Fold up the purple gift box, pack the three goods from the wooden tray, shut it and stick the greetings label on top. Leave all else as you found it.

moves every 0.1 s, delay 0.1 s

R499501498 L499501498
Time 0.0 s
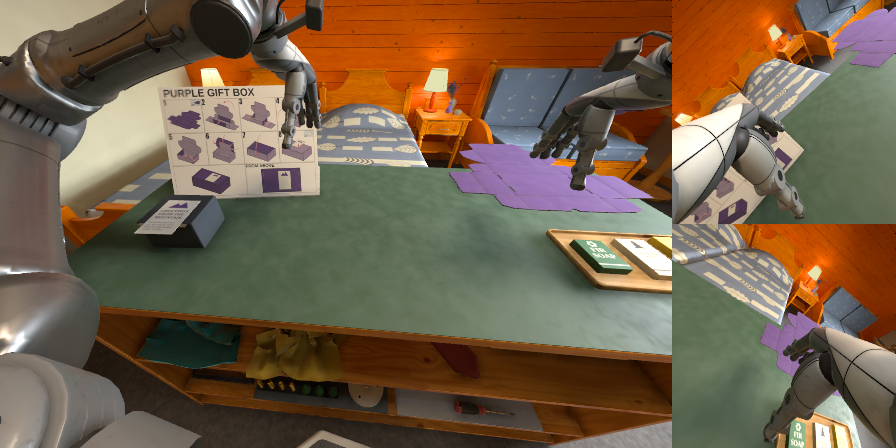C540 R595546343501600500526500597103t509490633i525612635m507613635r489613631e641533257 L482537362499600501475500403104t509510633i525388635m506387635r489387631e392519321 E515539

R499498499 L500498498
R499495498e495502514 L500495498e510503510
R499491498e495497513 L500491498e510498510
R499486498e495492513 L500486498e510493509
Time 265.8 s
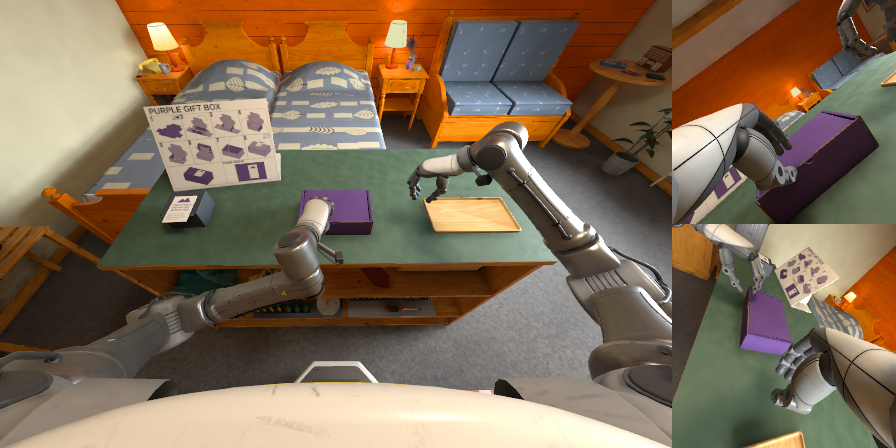C553 R562621369500600500413500550022t515531634i525569635m506570635r489570631e624602286 L488631355509586551485552416025t515471634i525430636m506430635r489429631e404632280 E500552

L444501495506497500500t500498500i500501500m500501500e453486470
L444502495506497500500i500499500e454484467
L443501495506497499500m500499500e456481466
L443501495506496499500e459478465
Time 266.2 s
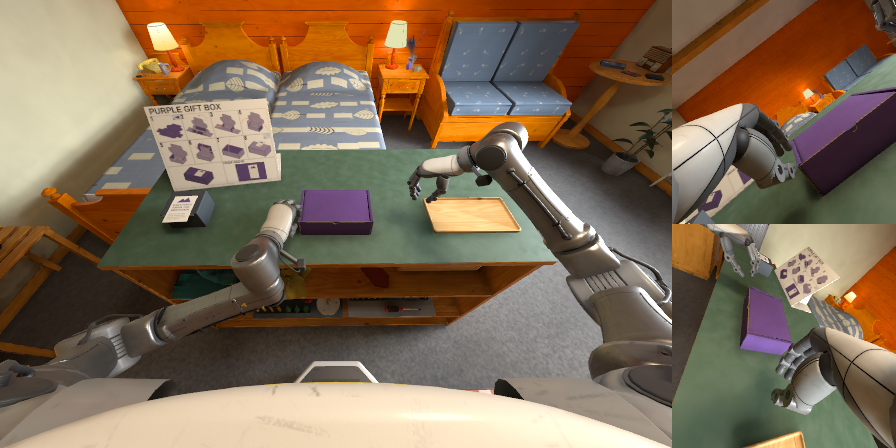C552 R562621369500600500413500550022t515531634i525569635m506570635r489570631e624602286 L465631353506581558489559420020t516467634i524431635m506431635r489430631e384627266 E500552

L444501494506496500500e462476464
L444501494506497500500e466474463
L444502495506497500500e469474463
L444502495506496500500e474475463
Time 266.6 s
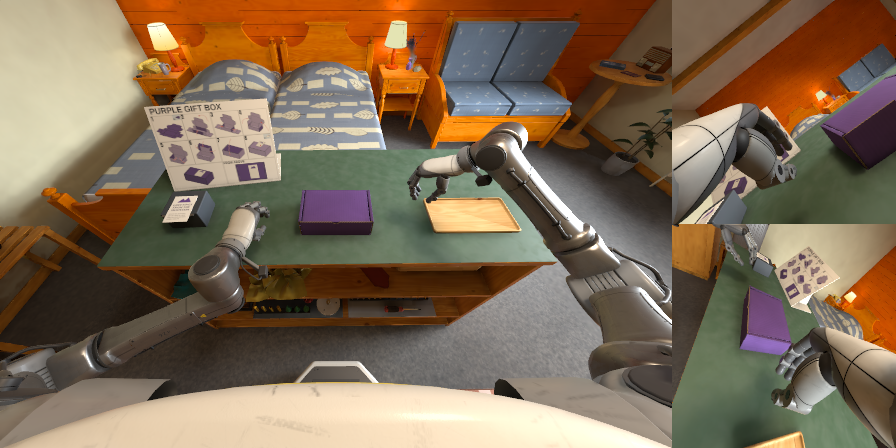C552 R562621369500600500413500550022t515531634i525569635m506570635r489570631e625602287 L441631352504576565493565424022t515468634i524431635m506430635r489430631e368617250 E500552

L444502495506496500500e479475464
L444501495506496499500e482476464
L444501495506496499500e487479466
L444501495506496500500e491483467
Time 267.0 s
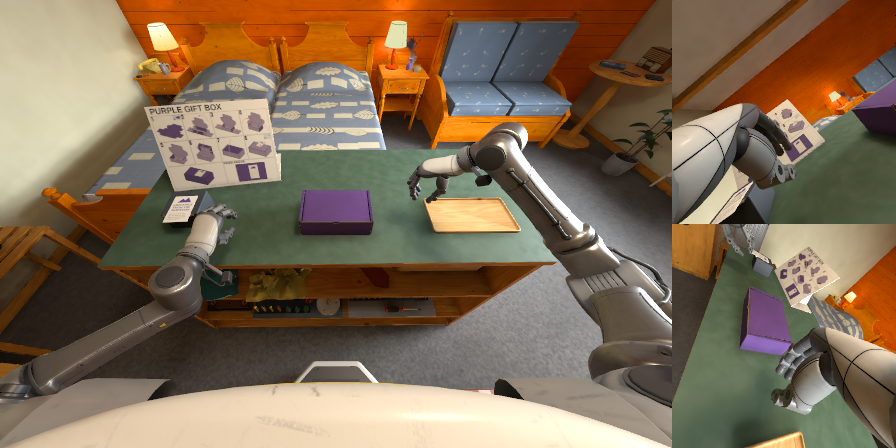C552 R563622369500600500413500550022t515531634i525569635m506570635r489570631e625602287 L418631350502570571497571430022t515468634i524431635m506430635r489430631e359607234 E500552

L444502495506497500500e495487469
L445502495506497500500e497489472
L445501495506496500500e497489477
L444501495506496499500e495485483
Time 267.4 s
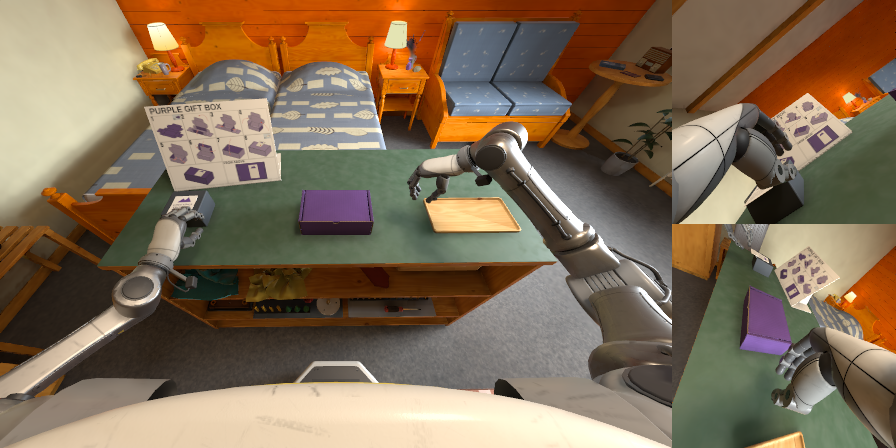C552 R563621369500600500413500550022t515531634i525569635m506570635r489570631e625602287 L395630348498565576500576435022t515468634i524431635m506430635r489430631e357601220 E500552

L445501496506496499500e490478491
L454501496505497500500
L465501497504498500500
L481501498
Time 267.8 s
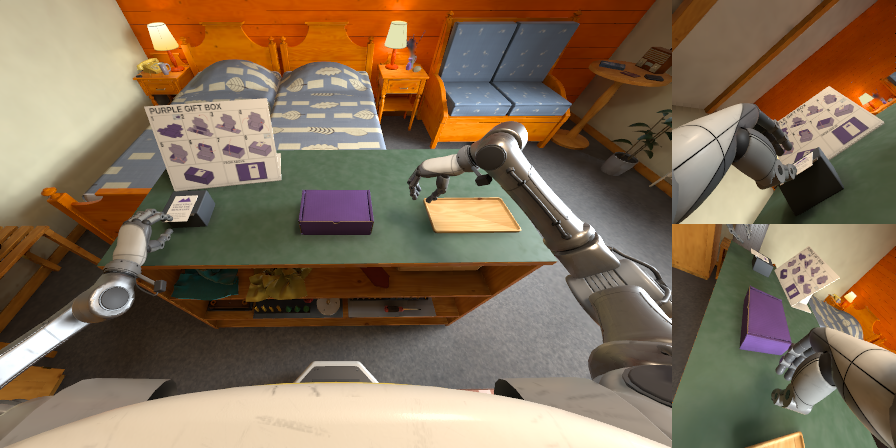C552 R563621369500600500413500550022t515531634i525569635m506570635r489570631e625602287 L374630347495558581503581442022t515468634i524431635m506430635r489430631e353593215 E500552

hold
L500500499
hold
L500502500
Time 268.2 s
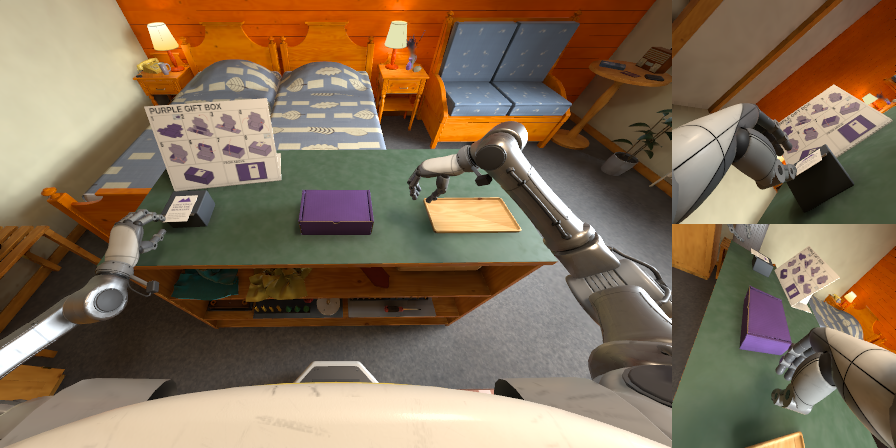C552 R563621369500600500413500550022t515531634i525569635m506570635r489570631e625602287 L371630347495558582503582443022t515468634i524431635m506430635r489430631e352590215 E500552

L500512508
L500521517500499500500
L500523522
L500518522
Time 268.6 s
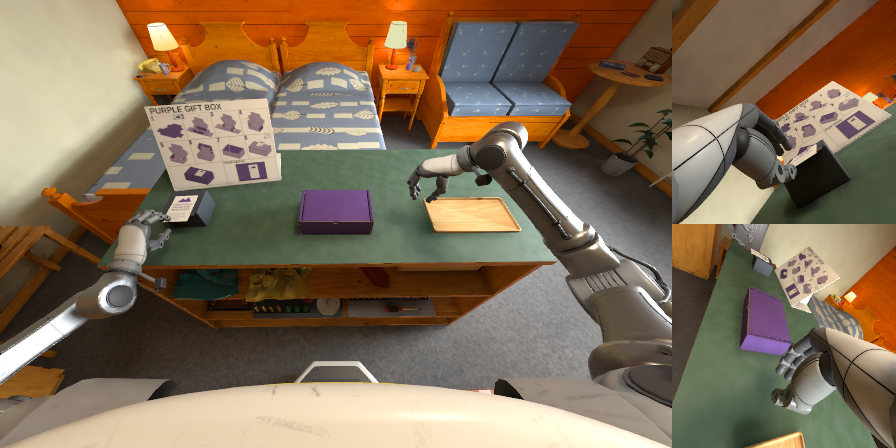C552 R563621369500600500413500550022t515531634i525569635m506570635r489570631e625602287 L371636352494557582504582443022t515468634i524431635m506430635r489430631e353594219 E500552

L500511520
L499506518
L500503511
hold
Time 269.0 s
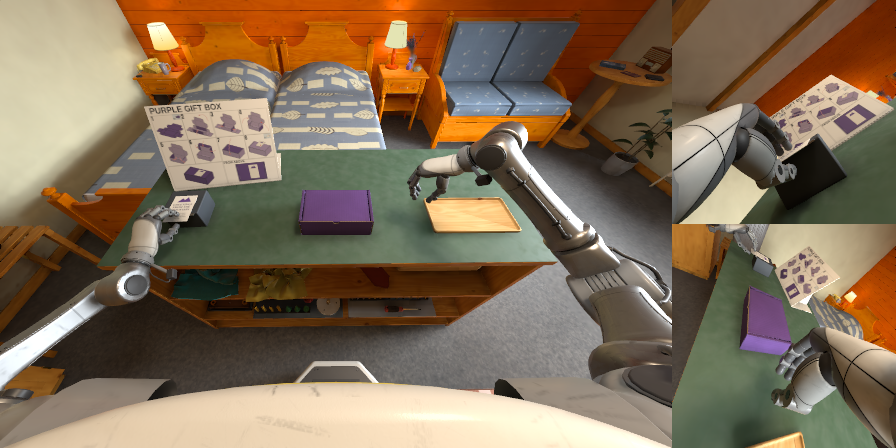C552 R563621369500600500413500550022t515531634i525569635m506570635r489570631e625602287 L370640360494557582504582443022t515468634i524431635m506430635r489430631e355600227 E500552

hold
hold
hold
L500501499t500498500i500502500m500501500r500502500
Lt501495500i500505500m500504500r500505500
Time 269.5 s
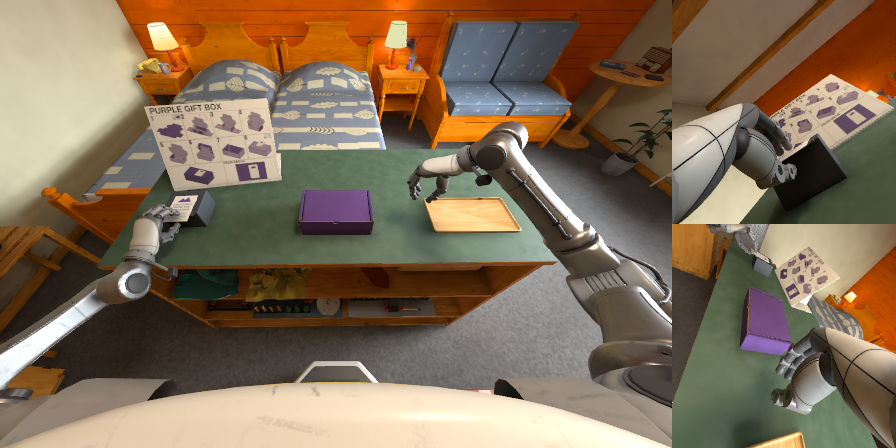C552 R563621369500600500413500550022t515531634i525569635m506570635r489570631e625602287 L370640361494558582504582443022t515468634i524431635m506430635r489430631e355600228 E500552

Lt501495500r500505500
Lt501495500i500505500m500504500r500505500
Lt501496500i500505500m500504500r500505500
Lt501496500i500505500m500504500r500505500
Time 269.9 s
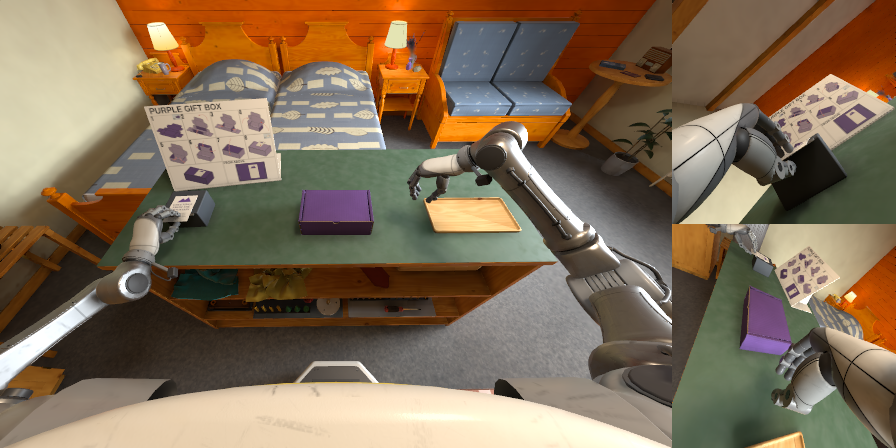C552 R563621369500600500413500550022t515531634i525569635m506570635r489570631e625602287 L370640361494558582504582442012t516463634i524436636m506434635r489435631e355600228 E500552

Lt501496500i500500499m500505500r500505500
Lt501496500i500500499m500505500r500505500
Lt501496500m500499500r500505500
Lt500498499i500502500m500501499r500502500
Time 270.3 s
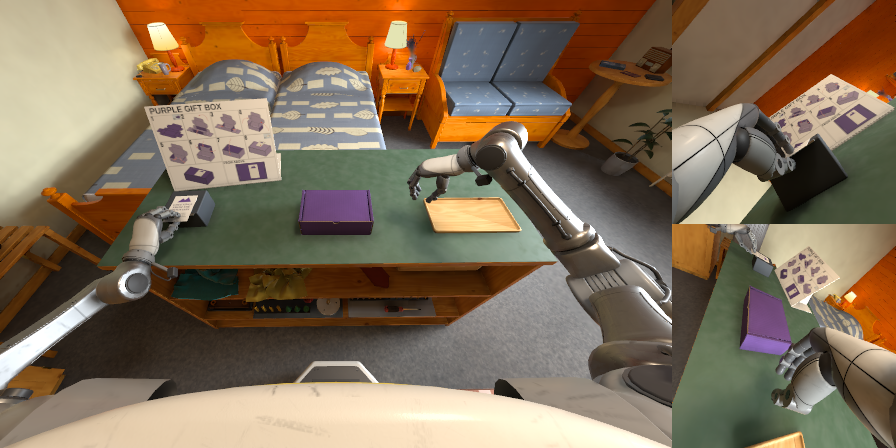C552 R563621369500600500413500550022t515531634i525569635m506570635r489570631e625602287 L370640361494557582504582443005t517459635i525438635m507438636r489441632e355600228 E500552

Lt501494497i500504499m500503498r500502499
Lt501494497
Lt500494498
hold
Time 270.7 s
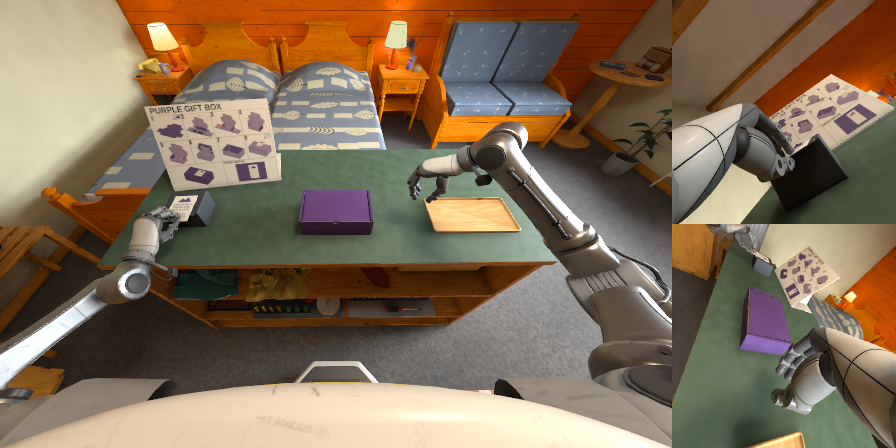C552 R563621369500600500413500550022t515531634i525569635m506570635r489570631e625602287 L370640361494557582504582443003t517458634i525439635m507438635r489442632e355600228 E500552

L500500499
L500493500499500499500t500494498
L500484502498500499500
L500477504497500500500t500496499i499503499r500502499
L500475505496500500500t499498500
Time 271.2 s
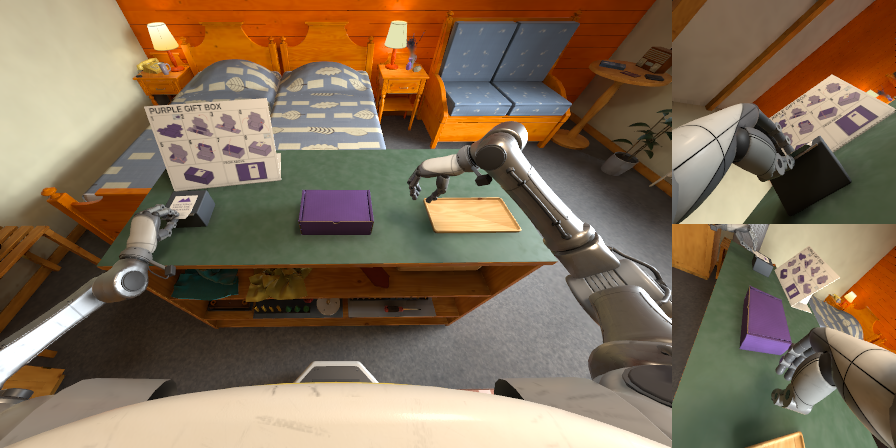C552 R563621369500600500413500550022t515531634i525569635m506570635r489570631e625602287 L370637361494559581504581442000t518455633i525440634m507440634r489443631e354599228 E500552

L501472506495500500500t499498500
L501469507495500500500t499498499
L500467507495500500500t499498499
L500467506495500500500t499498499m500501500e481456514
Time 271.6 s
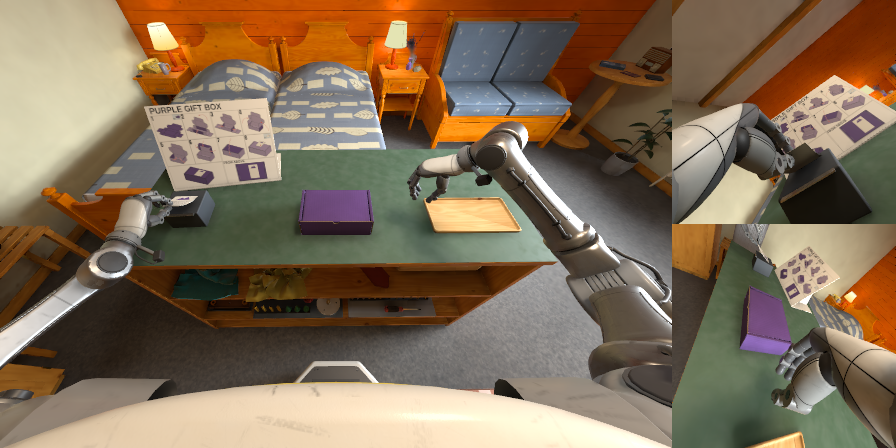C552 R563621369500600500413500550022t515531634i525569635m506570635r489570631e625602287 L370626364495564576504576436000t518455633i524441634m507440634r489444631e353597227 E500552

L502468504496500500500t499498500e479445516
L507470502496500499500t499498500
L522478500t499498500
L538487500t499497499m500502499
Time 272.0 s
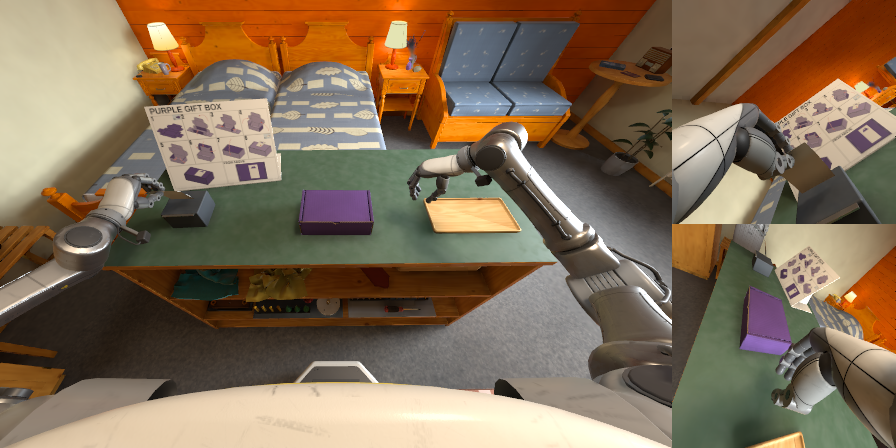C552 R563622369500600500413500550022t515531634i525569635m506570635r489570631e625602287 L371613366495570572505572431000t518455634i524441634m507440635r489444631e346578232 E500552

L549496501t499497499i500502500e499493526
L555500502500500501500t499497499e503507530
L558501502t499497499e507519531
L559501501t499497499i500503499e511528532
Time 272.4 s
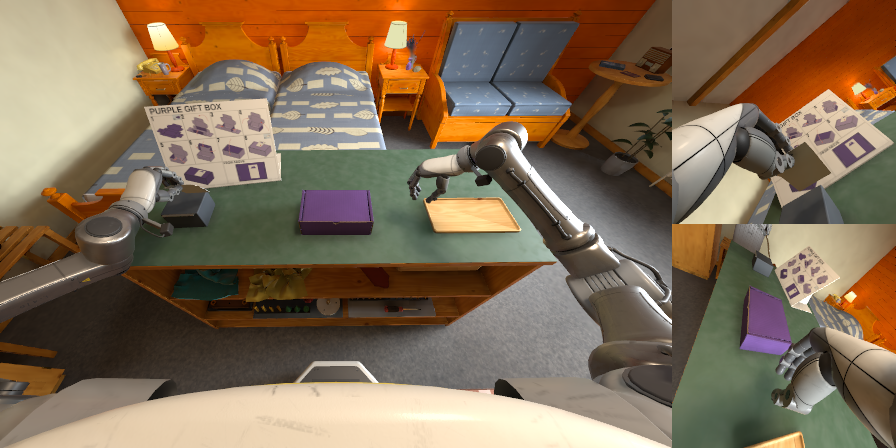C552 R563621369500600500413500550022t515531634i525569635m506570635r489570631e625602287 L389609367495570571505571430000t518455634i525441635m507441634r489444631e346576242 E500552

L558501501t498497499e514531533
L558501501501501500500t498497499e519534535
L558501502t498497499e523535537
L559501502t498497499e528536539
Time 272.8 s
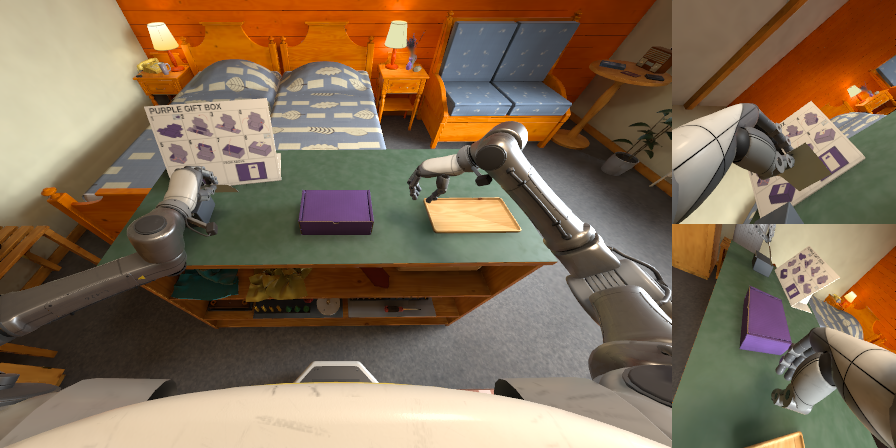C552 R563621369500600500413500550022t515531634i525569635m506570635r489570631e625602287 L413610368495570571505572430000t518455634i525442635m507441634r489444631e352589255 E500552

L558502502500501500500t498497499e532535540
L559501501t498497499e537533540
L558501501t498497499e541531539
L557501501501501500500t498497499m500502500e544528538
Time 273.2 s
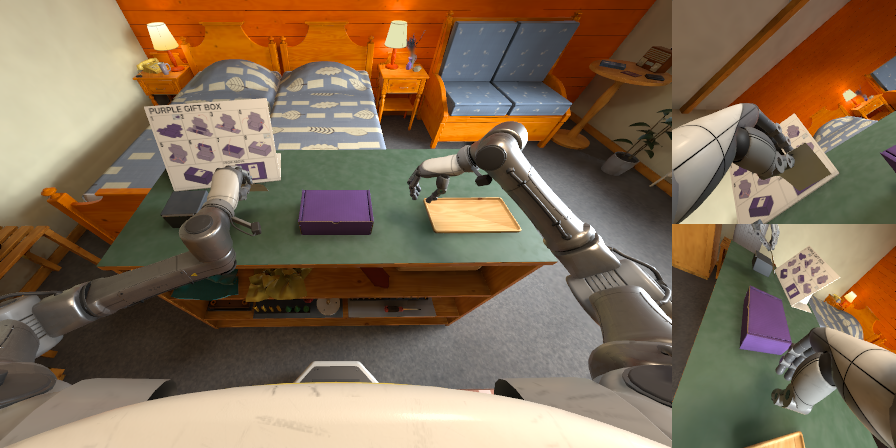C553 R562621369500600500413500550022t515531634i525569635m506570635r489570631e625602286 L437610369495570572504572431000t518455634i525442635m507441634r489444631e365605270 E500552

L557502502t498497499e546525536
R498500500500499500500 L557502502t498497499m500503499e549521535
R491501504500496498500 L558501502500501499500t499496499e551518533
R482502508499492496500 L557502501t499496499e552515530
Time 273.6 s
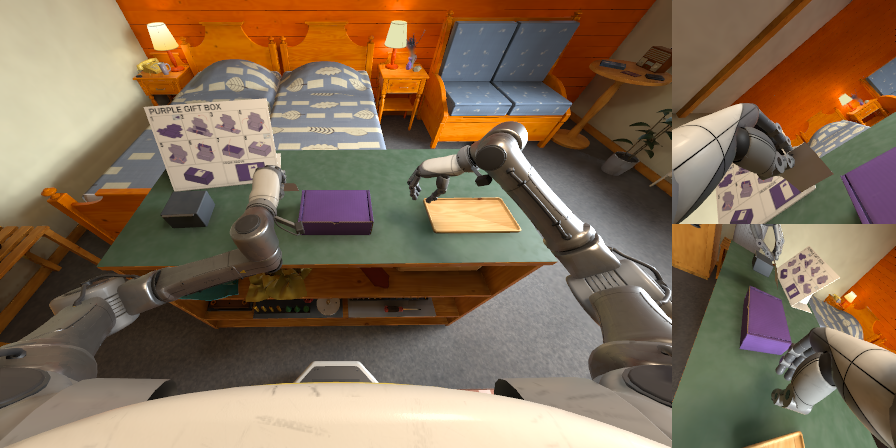C552 R562621369500600500413500550022t515531634i525569635m506570635r489570631e624602287 L461611370496569572503573431000t518455634i525442635m507441635r489444631e384616284 E500552

R473502513498489494500 L556501502500501500500t499496498e553512527
R467502516498487493500 L556502502t499496498e554508525
R464503517498486492500 L556502501501501500500t499496499e553506522
R465502516498485492500 L552503500503501499500t499495499e548503517
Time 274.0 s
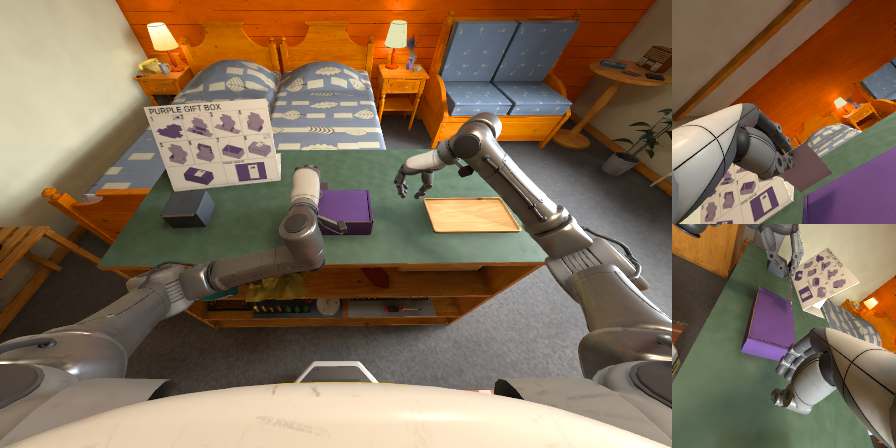C553 R553623374508600498407508536022t515531634i525569635m506570635r489570631e616599298 L485611371496569572503573431000t518456634i525442635m507442634r489444631e406622295 E500552

R465502516498485492500 L539507499506501500500t499495499
R466502515498486493500 L524511499511501500500t499495498
R471502513499489494500 L510514498513501500500t499496498
R478501509500492495500 L502514498512501500500t499496499
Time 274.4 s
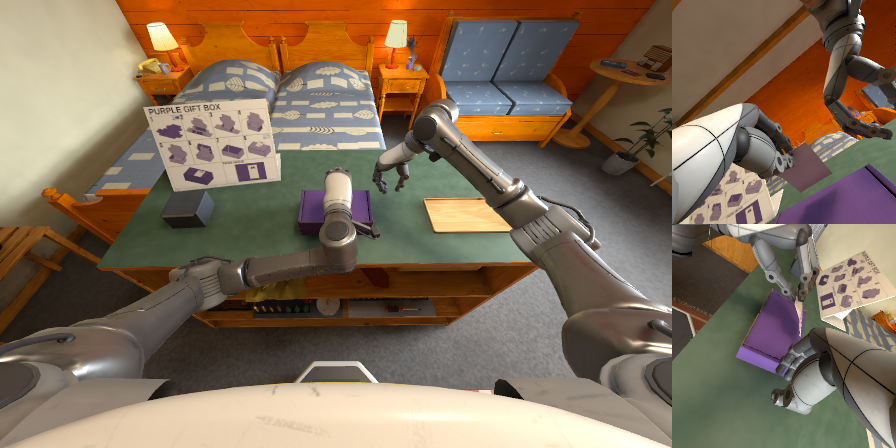C553 R539624381520598497403520515022t515531634i525569635m506570635r489570631e602594313 L502613372496562578502578438000t518455634i525442635m507442635r489444631e421625299 E500552

R488500504 L499509498507501500500t499496499
R496500500500498499500 Lt499495499
Lt499495499
Lt499496499
